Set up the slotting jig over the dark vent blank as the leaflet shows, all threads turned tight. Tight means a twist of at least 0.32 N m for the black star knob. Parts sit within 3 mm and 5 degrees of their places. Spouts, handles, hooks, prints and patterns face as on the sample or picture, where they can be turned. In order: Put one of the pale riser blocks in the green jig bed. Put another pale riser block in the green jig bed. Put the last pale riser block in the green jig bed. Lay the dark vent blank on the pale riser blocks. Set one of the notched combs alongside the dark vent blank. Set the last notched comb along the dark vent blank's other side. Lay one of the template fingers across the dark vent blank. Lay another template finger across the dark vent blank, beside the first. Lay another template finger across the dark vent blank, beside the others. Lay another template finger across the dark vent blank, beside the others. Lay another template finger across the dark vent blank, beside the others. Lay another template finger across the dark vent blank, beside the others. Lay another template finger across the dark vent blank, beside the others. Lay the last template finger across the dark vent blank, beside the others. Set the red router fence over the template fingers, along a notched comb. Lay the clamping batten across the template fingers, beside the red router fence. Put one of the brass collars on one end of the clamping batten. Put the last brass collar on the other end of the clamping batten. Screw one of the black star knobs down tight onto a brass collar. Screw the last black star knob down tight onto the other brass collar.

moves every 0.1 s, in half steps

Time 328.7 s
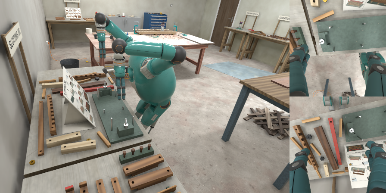C530 R432597566500600499528499404126t500425646i512574647m488574647e422554638 L476612457499600500472499596126t500575645i512426647m488426647e549563471

hold
R502492501e491508495 L502492501
R504476501499500502500e481516488 L502476501499500502500e506480500
R504458501e483510483 L502458501e510466497
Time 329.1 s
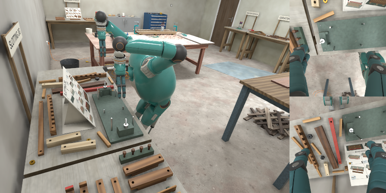C530 R432593566499600499528499404126t500425646i512574647m488574647e420555637 L476608457498600500472499596126t500575645i512426647m488426647e550561472

R504444501499500502500e492498482 L504446501499500502500e509462493
R506442500499500502500e500490483 L504442500499500502500e508464490
R504452500499500502500e507486488 L502452501499500502500e504470484
R500458500e512482492 L500460500e501478479
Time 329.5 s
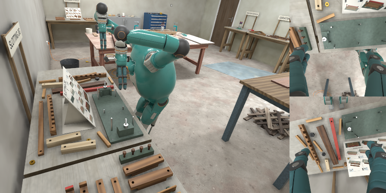C530 R433582566497600498528499404126t500425646i512574647m488574647e420553634 L477598457497600500472499596126t500575645i512426647m488426647e552553470

R498464499e517484494 L498466499e497488473
R496476499501500498500e517492494 L496474499501500498500e488508463
R493492497501500496500e517506494 L494490498501500496500e478534455
R488510498502500494500e504522491 L493506497502500494500e476534467
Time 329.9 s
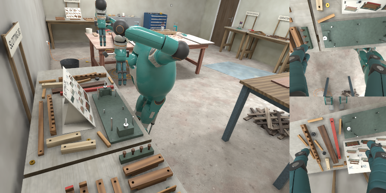C530 R433576566499600499528499404126t500425646i512574647m488574647e424552633 L477592457498600501472499596126t500575645i512426647m488426647e550555462

Re497518492 Le485516488
L496506500
R504490501 L499490502
hold
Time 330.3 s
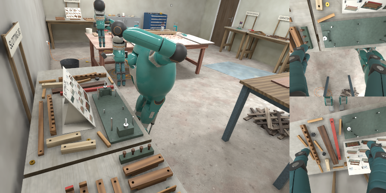C530 R432577566500600499528499404126t500425646i512574647m488574647e423554632 L476593457500600501472499596126t500575645i512426647m488426647e547557460

hold
L497504501500498500500
L492510505500492500500
L488518510502486501500
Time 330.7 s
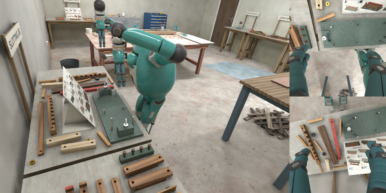C530 R432578566500600499528499404126t500425646i512574647m488574647e423554632 L475595458500600501468499595126t500575645i512426647m488426647e547558460

L482524514503480503500
L475532521504476501500e485518490
L470538529504472500500e476518489
L464542538504468500500
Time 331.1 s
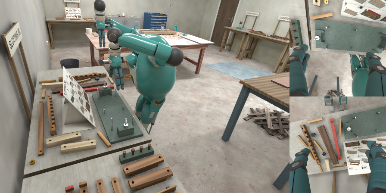C530 R432578566500600499528499404126t500425646i512574647m488574647e423554632 L469602463499600504450496587126t500575645i512426647m488426647e543562458

L461544545503464499500
L459546553503462499500e459522489
L458544561503462499500e458512493
L460540566502462501500e452508497
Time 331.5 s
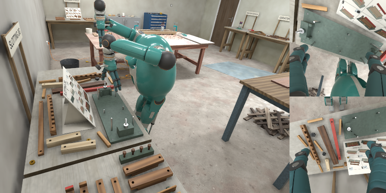C530 R432577566500600499528499404126t500425646i512574647m488574647e423554632 L460612475499600505428496570126t500575645i512426647m488426647e534566456

L463540569500462500500e449510498
L467538571499464497500e449504500
L471532570499466497500e447498504
L478530569498468499500e451498505
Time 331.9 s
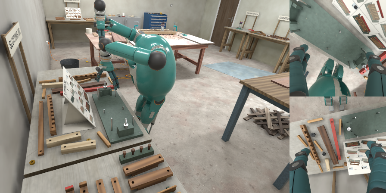C530 R432577566500600499528499404126t500425646i512574647m488574647e423554632 L454619489500600504414498551126t500575645i512426647m488426647e523567456

L484524560496470499500e457492507
L489518551496474499500e460490509
L492514544497478501500e469490510
L497516537498482499500e474492507
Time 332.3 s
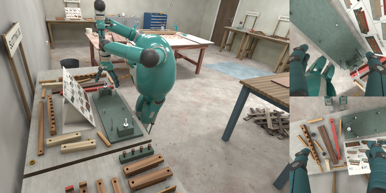C530 R432577566500600499528499404126t500425646i512574647m488574647e423554632 L451624501500600501405500532126t500575645i512426647m488426647e514566457

L498508527497488501500e480492507
L500508517498492499500e485494505
L499502508e495496502
L499500504500498500500
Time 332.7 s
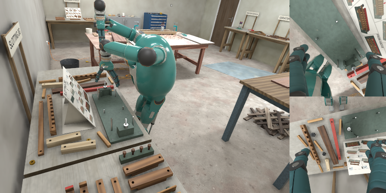C530 R432577566500600499528499404126t500425646i512574647m488574647e423554632 L451625504500600500404500527126t500575645i512426647m488426647e511564459

hold
hold
hold
L493498489500504500500t500492500i500508500m500508500
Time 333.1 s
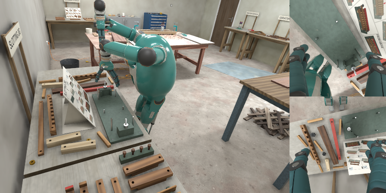C530 R432577566500600499528499404126t500425646i512574647m488574647e423554632 L451625504500600500404500527126t500575645i512426647m488426647e510565459

L485496477500510500500t500488500i500512500m500512500
L472498460500518500500t500488500i500512500m500512500
L459500444500526500500t500491500i500511500m500511500
L451506432500530500500t500493500i500511500m500511500
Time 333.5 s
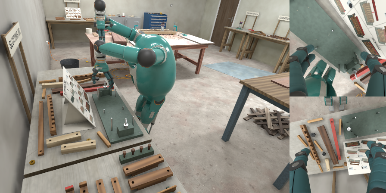C530 R432577566500600499528499404126t500425646i512574647m488574647e423554632 L444625495500600500409500541103t500561646i512441647m488441647e510566458

L450512428500532500500t500494500i500511500m500511500
L452516428499534502500t500494500i500511500m500511500
L455518434499534502500t500494500i500511500m500511500
L461520440497532501500t500493500i500511500m500511500
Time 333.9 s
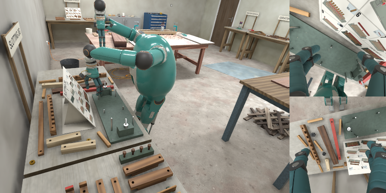C530 R432577566500600499528499404126t500425646i512574647m488574647e423554632 L435628481500600501420500560086t500555646i512452647m488452647e507569459

L466520449498530499500t500492500i500511500m500511500
L476516463498522499500t500491500i500512500m500512500
L487510478499514502500t500491500i500505500m500505500
L495504490t500491500i500505500m500505500
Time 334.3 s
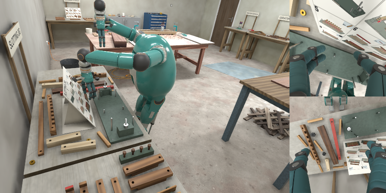C530 R432577566500600499528499404126t500425646i512574647m488574647e423554632 L429632473500600500432500573062t500544646i512464647m488464647e503572459

Lt500491500i500503500m500503500
Lt500498500i500501500m500501500
Lt500492498i500509498m500509498
Lt500496500i500502500m500502500
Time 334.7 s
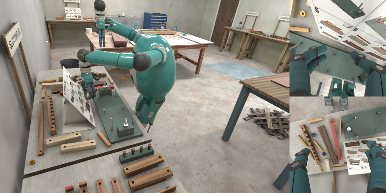C530 R432577566500600499528499404126t500425646i512574647m488574647e423554632 L429632472500600500431500573050t500537645i512469646m488469646e503572459

Lt500491499i500507499m500507499
Lt500498501i500497501m500497501
Lt500499500i500498500m500498500 B502505505
B507513514
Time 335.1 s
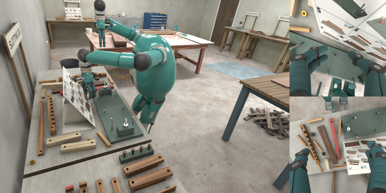C530 R432577564500600499529499404126t500425646i512574647m488574647e423554631 L430631471500600499431500572047t500533646i512469647m488469647e504572458

Lt500501500 B511521523
B513527529
B515530532
B515529531
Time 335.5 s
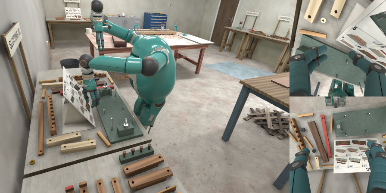C530 R433577543500600499537499407126t500425646i512574647m488574647e418554611 L439632449500600500425500566048t500533646i512468646m488468646e513572446

B512525527
B509519520
B505510512
L500498504
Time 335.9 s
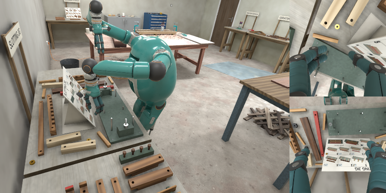C530 R434577530500600500542500409126t500425646i512574647m488574647e416554595 L445632437500600500421500562048t500533646i512468646m488468646e521572436

hold
hold
hold
hold
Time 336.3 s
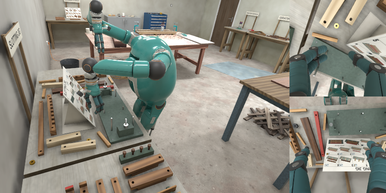C530 R434577531500600499542499409126t500425646i512574647m488574647e416554595 L445632439500600500421500562048t500533646i512468646m488468646e521572437

hold
hold
hold
hold
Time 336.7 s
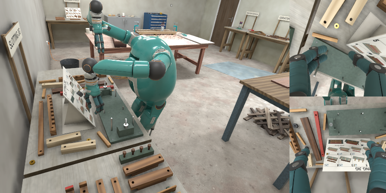C530 R434577531500600499542499409126t500425646i512574647m488574647e416554595 L445631439500600500421500562048t500533646i512468646m488468646e521572436

hold
L498508492500504500500
L492520482500510500500
L485536469500520500500
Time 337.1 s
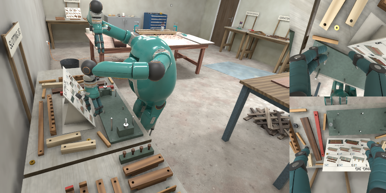C530 R434577531500600499542499409126t500425646i512574647m488574647e416554595 L445633437500600500423500564048t500533646i512468646m488468646e520573436

L478546458500526500500
L476552450498530499500
L473554446498534499500
L471552445498534499500
